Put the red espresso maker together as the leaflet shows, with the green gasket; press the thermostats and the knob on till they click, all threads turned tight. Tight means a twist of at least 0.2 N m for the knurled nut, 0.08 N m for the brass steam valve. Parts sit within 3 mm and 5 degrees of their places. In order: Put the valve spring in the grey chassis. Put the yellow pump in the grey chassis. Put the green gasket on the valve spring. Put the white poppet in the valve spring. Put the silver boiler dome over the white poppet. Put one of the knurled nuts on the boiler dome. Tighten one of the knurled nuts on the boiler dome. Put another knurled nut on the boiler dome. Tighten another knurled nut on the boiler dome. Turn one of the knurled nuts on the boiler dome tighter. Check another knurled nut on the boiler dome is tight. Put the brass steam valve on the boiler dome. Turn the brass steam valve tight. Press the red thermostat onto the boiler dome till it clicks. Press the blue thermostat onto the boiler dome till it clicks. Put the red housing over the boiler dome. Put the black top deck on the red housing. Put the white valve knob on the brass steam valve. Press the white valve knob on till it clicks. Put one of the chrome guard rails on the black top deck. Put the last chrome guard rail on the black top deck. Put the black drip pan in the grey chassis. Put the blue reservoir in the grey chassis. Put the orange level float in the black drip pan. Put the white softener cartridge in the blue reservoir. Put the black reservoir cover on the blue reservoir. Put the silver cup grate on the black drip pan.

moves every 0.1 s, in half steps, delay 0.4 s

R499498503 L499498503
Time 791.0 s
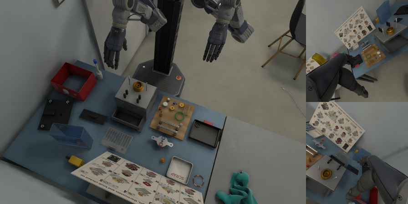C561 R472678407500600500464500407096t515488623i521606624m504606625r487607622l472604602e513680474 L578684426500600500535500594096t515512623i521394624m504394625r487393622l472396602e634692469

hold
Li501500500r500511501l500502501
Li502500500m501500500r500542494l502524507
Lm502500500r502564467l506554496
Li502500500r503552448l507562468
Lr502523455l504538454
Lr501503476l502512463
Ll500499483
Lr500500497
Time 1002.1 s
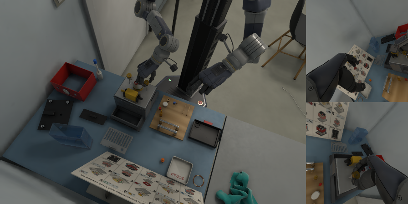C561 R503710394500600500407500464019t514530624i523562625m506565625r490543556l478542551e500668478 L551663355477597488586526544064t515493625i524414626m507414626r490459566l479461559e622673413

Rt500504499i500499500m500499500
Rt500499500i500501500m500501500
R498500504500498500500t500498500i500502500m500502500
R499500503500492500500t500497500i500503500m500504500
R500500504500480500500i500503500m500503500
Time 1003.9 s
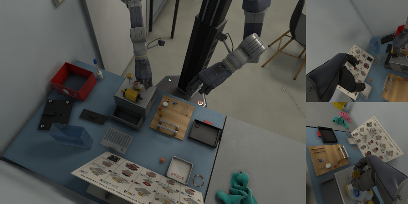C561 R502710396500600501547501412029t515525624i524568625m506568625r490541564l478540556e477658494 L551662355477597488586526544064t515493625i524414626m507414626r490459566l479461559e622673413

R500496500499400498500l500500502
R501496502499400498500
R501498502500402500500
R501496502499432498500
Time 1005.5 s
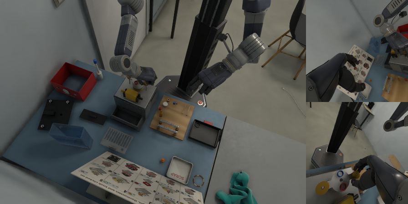C561 R502710395501600501594499535022t515529624i524565625m506566626r490541566l478540559e484638455 L551662355477597488586526544064t515493625i524414626m507414626r490459566l479461559e622673413

R500500504500584500500t501512497i499496498m500492499r500500497
R498498505500598500500t501510497m500495498l501500497e459548606
R498498505499600498500t501510497m500494498r500500497
R500500504500600500500i499495498r500500497l501501498
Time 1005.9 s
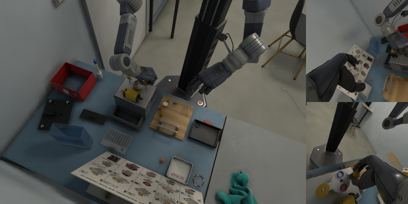C561 R502710395500600501599500514020t515530624i524564626m506566625r490541565l478540559e479641461 L551663355477597488586526544064t515493625i524414626m507414626r490459566l479461559e622673413

R502500503501600502500t502508498l501500498e500538585
R501498502498594501500r500500497l500500498
R501498502498590501500
R501500502500588500500i499495499r500501497l500500498
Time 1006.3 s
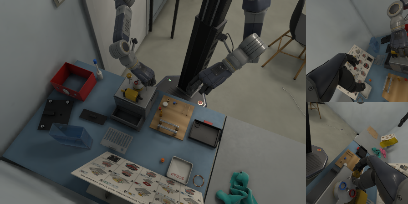C561 R502710396500600501587500451019t514532624i524565625m507567625r490541562l479540556e474652484 L551662355477597488586526544064t515493625i524414626m507414626r490459566l479461559e622673413

R501498502500590500500
R500498500500594500500r500501498l500501498
R502498499501596502500
R500498500501598502500
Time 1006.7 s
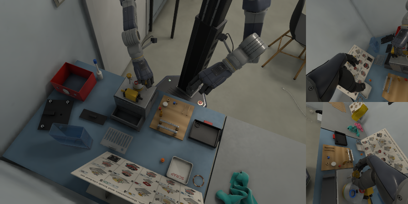C561 R502710396500600501533501406019t515532624i524564625m507566625r490540559l479540554e479660496 L551662355477597488586526544064t515493625i524414626m507414626r490459566l479461559e622673413

R499498498499600503500t500510497i499496499r499501499l500501499e540510445
R497498499501602502500
R497498499501602502500
R497498499501578502500
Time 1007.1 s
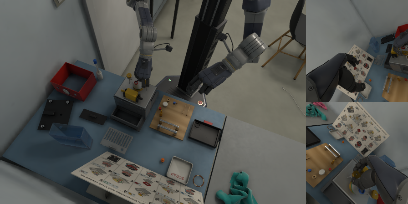C561 R503710395502600501454501411019t515531624i524564625m507565625r490541557l478541552e494670494 L551662355477597488586526544064t515493625i524414626m507414626r490459566l479461559e622673413

R498496501501536502500
Rt502511497i499498499m499495498r500501499
hold
hold
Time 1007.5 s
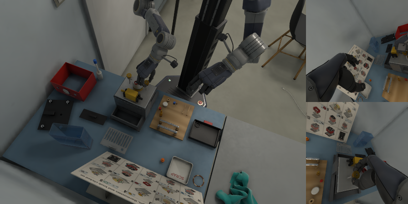C561 R503710395501600500408501462019t514530624i524563625m507565625r490542556l478542551e500668479 L551662355477597488586526544064t515493625i524414626m507414626r490459566l479461559e622673413

Rt501506499i500499500m500497499
R498498501t499500500m501500500r500499500
Rt499498500i500501500m501502500
R499500503t499498500i500503500m500503500
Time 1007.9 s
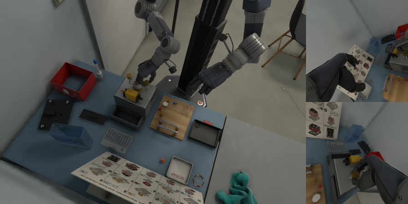C561 R503710395501600500406501465019t515530624i523563625m506564625r490543556l478542551e500668478 L551662355477597488586526544064t515493625i524414626m507414626r490459566l479461559e622673413

Rt500498499i500504500m500504500
hold
Rm500501500
Rt500499500r500500501l500500501
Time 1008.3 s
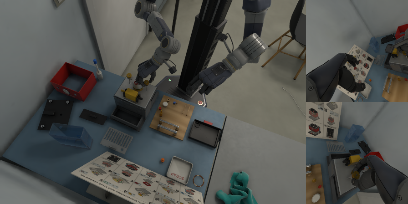C561 R502710395501600500406501465023t514527625i523564625m507566625r490542556l478542551e500668478 L551662355477597488586526544064t515493625i524414626m507414626r490459566l479461559e622673413

Ri500501500r500499502
Rr500499506l501498505
R499498503500496500500t501499500r500499505l500499503
R499498503500488500500i500501500l501498505
R500500504500466500500r500500502l501499504e485504529
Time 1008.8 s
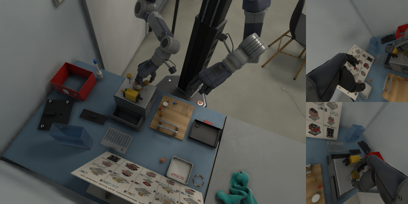C561 R502710395501600500406501465028t514525624i524567625m506569625r490542557l478542552e500668478 L551662355477597488586526544064t515493625i524414626m507414626r490459566l479461559e622673413

R500500504500430500500r500500502l501499504
R501500506500408500500r500500502l500500502
R501498506497402499500r500500502l500500501e474506572
R500498504497400499500r500500502
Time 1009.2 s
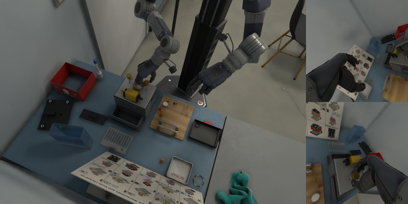C561 R502710395501600501409501458029t515525624i524568625m506569625r490541562l478540556e498668481 L551662355477597488586526544064t515493625i524414626m507414626r490459566l479461559e622673413

R498498504499400498500r500500502e439472535
R499498503499402498500
R498498504499406498500
R498498504499408498500
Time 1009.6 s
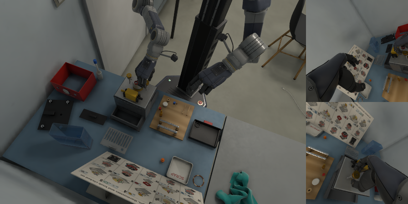C561 R503710395500600501466501406029t515525624i524569625m506569625r490541565l479539559e492669496 L551662355477596488586526544064t515493625i524414626m507414626r490459566l479461559e622673413

R496498505499410498500
R498496501499410498500
R500496500501406497500
R500496500499400498500t500500501
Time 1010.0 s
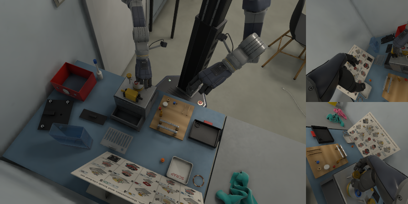C561 R502710396500600501529501404029t515525624i524569625m506569625r490541566l479539559e477658495 L551662355477597488586526544064t515493625i524414626m507414626r490459566l479461559e622673413

R500496500499398498500
R501496502499400498500
R501498502499400498500
R501498502500410500500
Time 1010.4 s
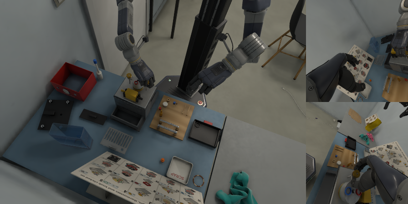C561 R501710396500600501585501447030t515525624i524569625m506569625r490541566l479539559e473649480 L551662355477597488586526544064t515493625i524414626m507414626r490459566l479461559e622673413

R501496502500448500500
R501496502498484501500
hold
R497500506
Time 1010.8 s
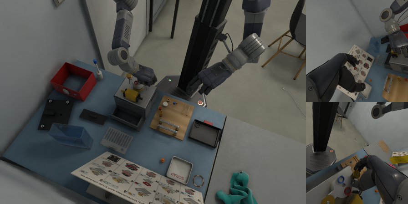C561 R501710396501600500598499521030t515525625i524569625m506569625r490541566l479539559e482639457 L551662355477597488586526544064t515493625i524414626m507414626r490459566l479461559e622673413

hold
Rt500502499
Rt500506499i500496500
Rt500506500
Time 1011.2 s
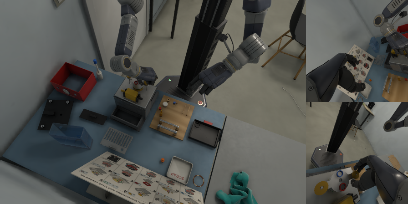C561 R502710395501600500594499535029t515525625i524569625m506569625r490541566l479539559e484638455 L551662355477597488586526544064t515493625i524414626m507414626r490459566l479461559e622673413

Rt500504500
Rt500503500i500496500
R500500504500506500500t500504500e496494500
R500498504500512500500t500501500i500501500e490500506
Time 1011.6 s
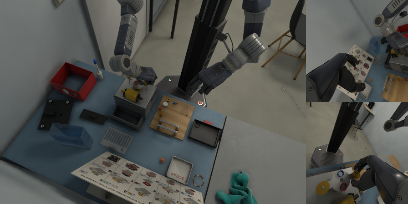C561 R501710395500600500594500535024t515529624i524566625m506569625r490541566l479539559e484638455 L551662355477597488586526544064t515493625i524414626m507414626r490459566l479461559e622673413

R500498504500538500500t501505498i500499499m500497499r500500499l500500499
R500500504500574500500t501509497i499496499m500495499r500500497l501500497
R500500504500594500500e453542600
R501498506500598500500r500500497
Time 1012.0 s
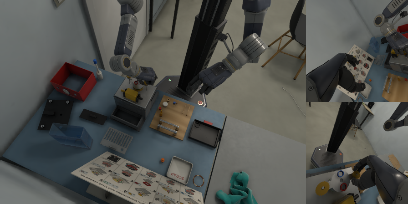C561 R501710395500600500595500532021t515531625i524564625m506569625r490541566l479539559e482638456 L551662355477597488586526544064t515493625i524414626m507414626r490459566l479461559e622673413

R502500503500598500500t501509498i499495499m500495499r500500497l501500498
R501500502500598500500m499494498l501500498e492538587
R501500502500594500500i499495498r500500497l500500498
R500500500500590500500r500500497l500500498
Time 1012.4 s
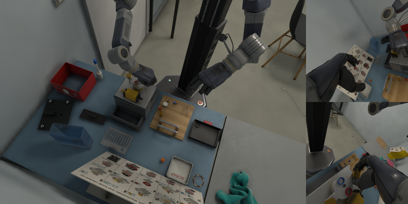C561 R501710396500600501597500476019t515532624i524565625m507568625r490540563l479539557e473647476 L551662355477597488586526544064t515493625i524414626m507414626r490459566l479461559e622673414

R502500499500588500500l500500498
R500500500500586500500m500495498r500501498l500501498
R499498498500586500500
R499498498501592502500
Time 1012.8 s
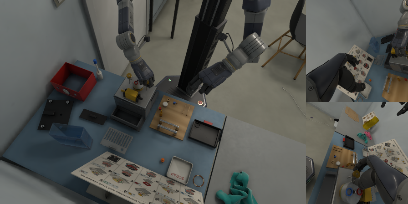C561 R502710396500600501556500417019t515533624i524565625m506567625r490540560l479539554e474655493 L551662355477596488586526544064t515493625i524414626m507414626r490459566l479461559e622673413

R499500498500598504500m500496499r499501499l500501499
R497500499500600504500e559524457
R496498498501602502500
R495500498501602502500r500501499l500501499
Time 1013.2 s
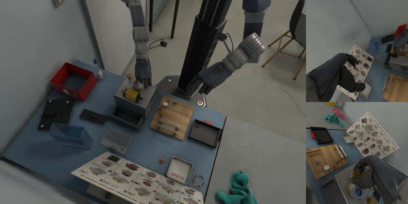C561 R503710396502600501493501400019t516532624i524564625m506566625r490541558l479540552e486666497 L551662355477597488586526544064t515493625i524414626m507414626r490459566l479461559e622673413

R496498500499596503500e523484415
R497498502499562503500
R497498502
hold
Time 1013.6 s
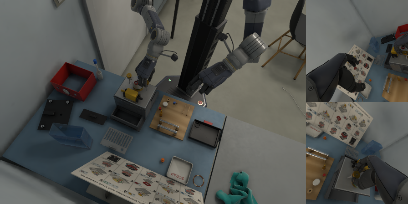C561 R503710395502600501425502434019t516531624i524563624m506566625r490542557l478541551e497669485 L552662355477597488586526544064t515493625i524414626m507414626r490459566l479461559e622673413

Ri500498500
Rt500509498m500498499
Rt500503499i500499500m500499500
Rt500499500i500500499m500501500
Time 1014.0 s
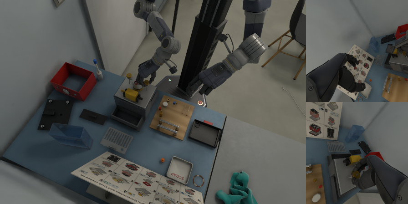C561 R503710395500600500406500465019t515531624i523563624m506566625r490542556l478542551e499667478 L551662355477597488586526544064t515493625i524414626m507414626r490459566l479461559e622673413

Rt500498500i500502500m500502500
R498500504502498499500t500497500i500504500m500504500
R498500504502492499500m500502500
R499500503500482500500i500501500m500499500
R502500503500452500500i500499500m500499500
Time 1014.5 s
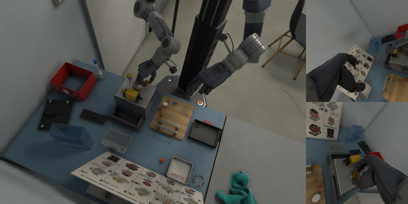C561 R502710395500600500406500465022t515528625i524564624m506567625r490542556l478542551e499667477 L551662355477597488586526544064t515493625i524414626m507414626r490459566l479461559e622673413

R501500506500418500500m500499500e476514571
R499500507499404498500
R501498506499400498500t500499500i500501500r500499502l500499501e467498567
R500498504497400499500r500497503
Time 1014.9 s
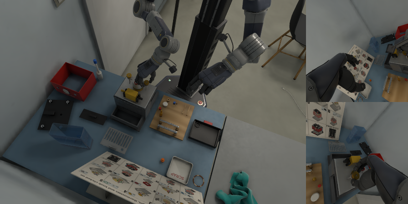C561 R502710394500600501411501454027t515526625i524567625m506568625r490542556l478542551e497668482 L551662355477597488586526544064t515493625i524414626m507414626r490459566l479461559e622673413

R499498503497400499500i500502500m500501500r500498506l501498505e430460526
R500500504499404498500t500499500l501499504
R498500505499410498500r500500503
R498498504499414498500i500501501r500500502l501498503
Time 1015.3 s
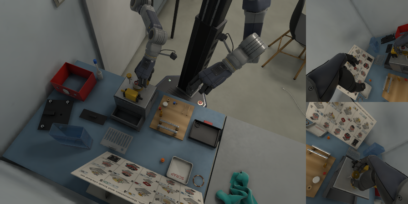C561 R502710395500600501464501407026t515526625i524566625m506568625r490542557l478541551e489668496 L551662355477596488586526544064t515493625i524414626m507414626r490459566l479461559e622673413

R498496501501414497500r500500502
R498496501501412497500r500500502l500499502
R498496501499406498500r500500502l500500501
R500498500499400498500t498499500l500501501
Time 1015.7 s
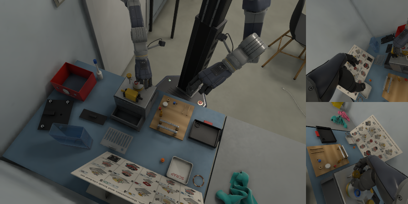C561 R502711396500600500542501409029t515525625i524568625m506569625r490540562l479539556e474656494 L551662355477597488586526544064t515493625i524414626m507414626r490459566l479461559e622673413

R500498500499400498500
R500498500499400498500l500501501
R501498502499400498500m501499500
R503498501500416500500
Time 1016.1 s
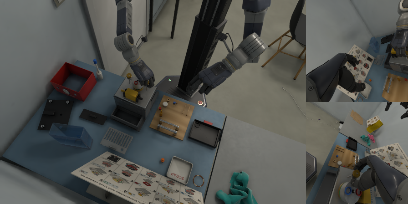C561 R501710396500600501591500459029t516525624i524569626m506570625r490540565l479538558e472647479 L551662355477597488586526544064t515493625i524414626m507414626r490459566l479461559e622673413

R503496501500456500500
hold
R498498505498498501500r500500501
hold
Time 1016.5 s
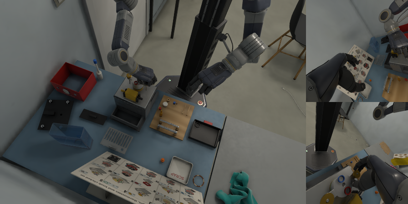C561 R501710395501600500596499529029t515525624i524569626m507569625r490540565l479539559e482638456 L551662355477597488586526544064t515493625i524414626m507414626r490459566l479461559e622673413

hold
Rt500505500i500494500m499495500l500500501
hold
Rt500505500i500494500m500498500
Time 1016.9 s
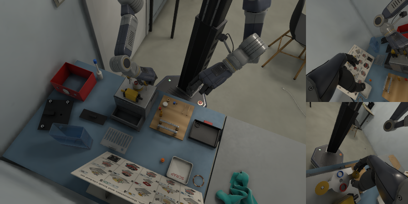C561 R501710395501600500594499535029t515525624i524569626m507569625r490540566l479539559e484638455 L551662355477597488586526544064t515493625i524414626m507414626r490459566l479461559e622673413

Rt500505500i500498500m500501500
R498500504t500501499i499497499m500498499
Rt501505498i499495498m500495498r500500499l501500499
Rt501508498i499493498m500492498r500500497l501500497
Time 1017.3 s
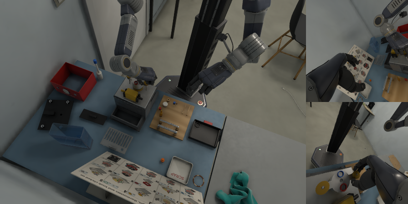C561 R502710395501600500594499535022t515529625i524565626m506566626r490540566l478539560e484638455 L551662355477597488586526544064t515493625i524414626m507414626r490459566l479461559e622673413

Rt501510498i499493498
Rr500500497l501500497
Rt501510497r500500497l501500497
R499498503500504500500r500500497
